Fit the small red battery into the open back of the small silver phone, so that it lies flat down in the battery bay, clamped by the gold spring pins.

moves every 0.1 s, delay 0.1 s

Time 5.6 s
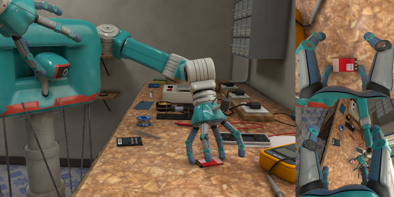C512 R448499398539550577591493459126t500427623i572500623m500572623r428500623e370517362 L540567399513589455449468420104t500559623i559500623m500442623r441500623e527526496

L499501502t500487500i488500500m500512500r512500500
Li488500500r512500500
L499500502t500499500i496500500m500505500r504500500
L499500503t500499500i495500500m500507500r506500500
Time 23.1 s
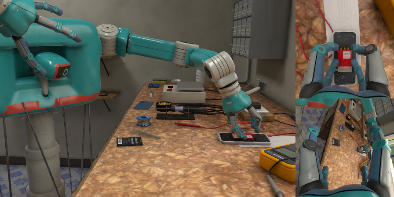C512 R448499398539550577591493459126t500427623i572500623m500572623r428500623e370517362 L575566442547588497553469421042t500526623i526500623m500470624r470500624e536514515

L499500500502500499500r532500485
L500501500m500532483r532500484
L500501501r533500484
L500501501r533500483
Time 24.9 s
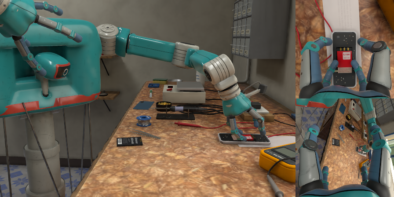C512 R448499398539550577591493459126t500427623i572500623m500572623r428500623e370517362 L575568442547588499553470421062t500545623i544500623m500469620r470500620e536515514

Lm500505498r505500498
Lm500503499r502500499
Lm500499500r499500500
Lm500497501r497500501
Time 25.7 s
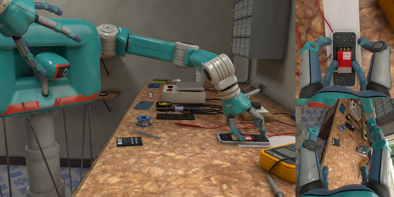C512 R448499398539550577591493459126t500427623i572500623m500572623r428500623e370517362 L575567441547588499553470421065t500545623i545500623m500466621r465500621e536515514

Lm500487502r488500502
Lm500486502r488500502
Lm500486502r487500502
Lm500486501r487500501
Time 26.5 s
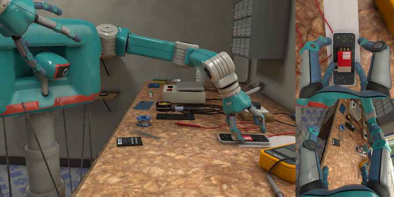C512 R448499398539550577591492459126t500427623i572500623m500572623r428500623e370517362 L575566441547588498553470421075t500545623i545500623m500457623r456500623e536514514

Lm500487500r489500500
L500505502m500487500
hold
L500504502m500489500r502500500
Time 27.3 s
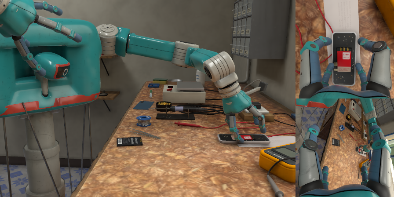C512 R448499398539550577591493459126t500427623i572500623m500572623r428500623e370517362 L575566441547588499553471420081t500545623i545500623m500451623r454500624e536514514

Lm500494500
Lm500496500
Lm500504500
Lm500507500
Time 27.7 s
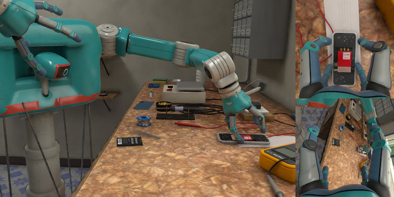C512 R448499398539550577591493459126t500427623i572500623m500572623r428500623e370517362 L575566442547588499553471421085t500545623i545500623m500447623r454500624e536514514

Lm500508500r501500499
L499496501m500507500
L500493499m500507500
L506491492499500500500r503500500
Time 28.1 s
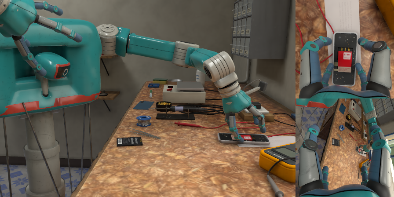C512 R448499398539550577591493459126t500427623i572500623m500572623r428500623e370517362 L575565442547588499553471421080t500545623i545500623m500452623r452500623e536514514

L511492486498500501500m500507499r504500500
L513495482m500507499r505500500
L512499483m500508499r506500500
L507502490r507500500
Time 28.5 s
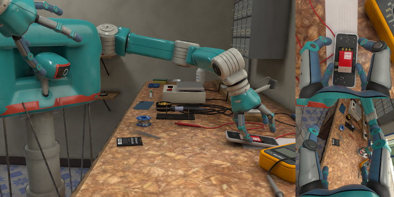C512 R448499398539550577591493459126t500427623i572500623m500572623r428500623e370517362 L581564434546589498554470421079t500545623i545500623m500453623r451500623e535513506

L502504497m500508499
L500504501m500508499r509500499
L498503501m500509499
L497501501r510500499
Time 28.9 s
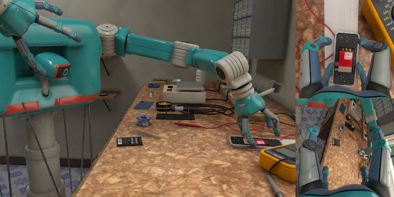C512 R448499398539550577591493459126t500427623i572500623m500572623r428500623e370517362 L582566434547588498553470421079t500545623i545500623m500453623r451500623e534514505

L497501501r511500499
L497502501m500510499r512500499
L496502502
L496502502m500511500r513500499
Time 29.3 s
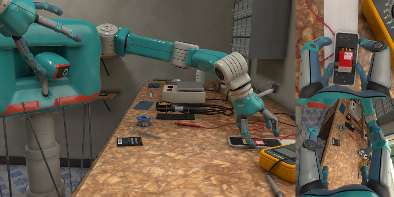C512 R448499398539550577591493459126t500427623i572500623m500572623r428500623e370517362 L580566434547588497553469421079t500545623i545500623m500453623r451500623e534514505

L497502502r514500499
Lr515500499
Lm500512499
Lr516500499
Lm500513499
Lt500505500i505500500m500508500r512500500
Lt500514500i514500500m500498501r502500501
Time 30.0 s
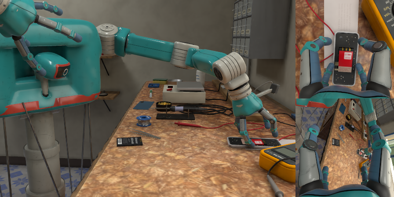C512 R448499398539550577591493459126t500427623i572500623m500572623r428500623e370517362 L580566434547588497553469421079t500545623i545500623m500453623r452500623e534514505

L499500501m500496501r500500501
Lm500494501r498500502
L499499501m500492500r496500501
Lm500491500r494500500
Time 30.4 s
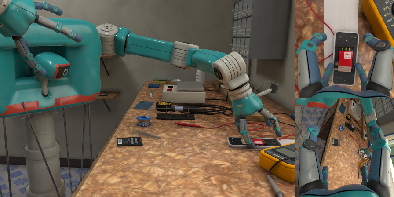C512 R448499398539550577591493459126t500427623i572500623m500572623r428500623e370517362 L580566434547588497553470421096t500558623i558500623m500450624r451500625e534514505

Lm500492499r492500499
Lm500496499r492500499
Lr494500499
hold
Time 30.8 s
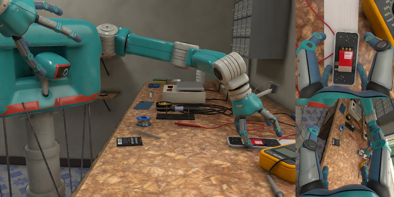C512 R448499398539550577591493459126t500427623i572500623m500572623r428500623e370517362 L580566434547588498553470421104t500559623i558500623m500441624r443500624e534514505

hold
L499493501
L499489501
L500487501
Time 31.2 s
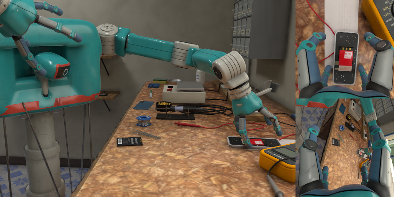C512 R448499398539550577591493459126t500427623i572500623m500572623r428500623e370517362 L580564434547588498553470421104t500559623i558500623m500441623r441500623e535513506

L502488502
L510490509502500499500
L518493516503500499500
L523497519502500500500
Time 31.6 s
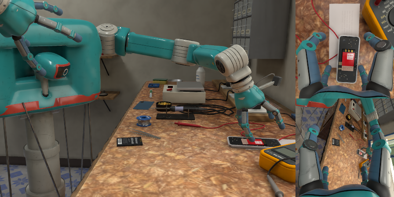C512 R448499398539550577591493459126t500427623i572500623m500572623r428500623e370517362 L584560437547588500553471420104t500559623i558500623m500441623r441500623e535511507

L523501519
L513504512
L504505505
L499504501
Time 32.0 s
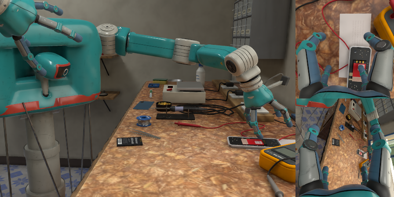C512 R448499398539550577591493459126t500427623i572500623m500572623r428500623e370517362 L591562442547588500553472420104t500559623i558500623m500441623r441500623e536511509

L498504500
L497502501
L497501502
L497500502
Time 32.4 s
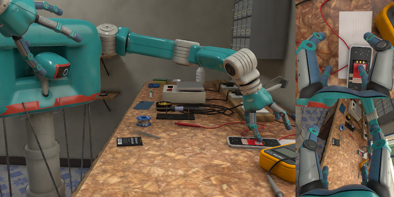C512 R448499398539550577591493459126t500427623i572500623m500572623r428500623e370517362 L590564442547588500553472420104t500559623i558500623m500441623r441500623e536512509

L497500501
L497500501
L497501501
hold
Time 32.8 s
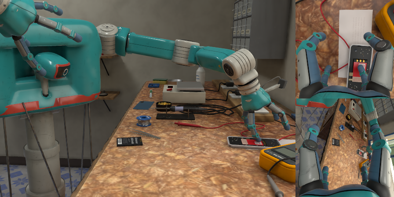C512 R448499398539550577591493459126t500427623i572500623m500572623r428500623e370517362 L589564442547588500553472420104t500559623i558500623m500441623r443500624e536512510

L499500501501500500500r497500499
hold
hold
Lr496500500
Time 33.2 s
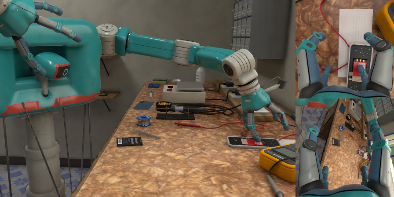C512 R448499398539550577591493459126t500427623i572500623m500572623r428500623e370517362 L589564442547588500553472420104t500559623i558500623m500441623r443500623e536512510

hold
L499499501r496500500
L499495501
L499490501t500499500m500501500
L498483500r499500500
L494477500r502500500
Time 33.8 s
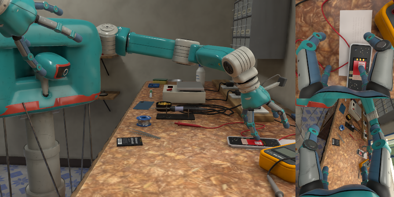C512 R448499398539550577591493459126t500427623i572500623m500572623r428500623e370517362 L588561442547588501553472420103t500558623i558500623m500442623r440500623e536511510

L489472500
L486472500
L487477501
L490483500
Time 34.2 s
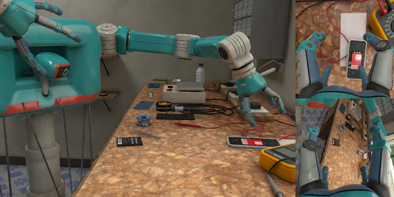C512 R448499398539550577591493459126t500427623i572500623m500572623r428500623e370517362 L583550442547588501553472420103t500558623i558500623m500442623r441500623e537506512

L495491500
L498496501
hold
hold
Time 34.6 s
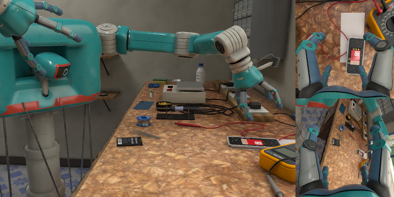C512 R448499398539550577591493459126t500427623i572500623m500572623r428500623e370517362 L582548442547588501553472420103t500558623i558500623m500442623r441500623e537505512

hold
hold
hold
hold
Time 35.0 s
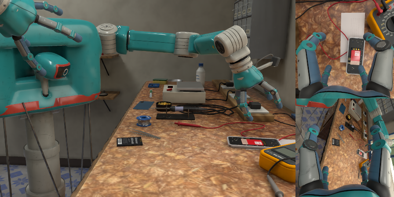C512 R448499398539550577591493459126t500427623i572500623m500572623r428500623e370517362 L582548442547588501553472420103t500558623i558500623m500442623r441500623e537505512

hold
hold
hold
hold
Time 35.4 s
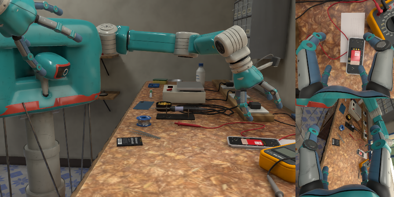C512 R448499398539550577591493459126t500427623i572500623m500572623r428500623e370517362 L582548442547588501553472420103t500558623i558500623m500442623r441500623e537505512

done
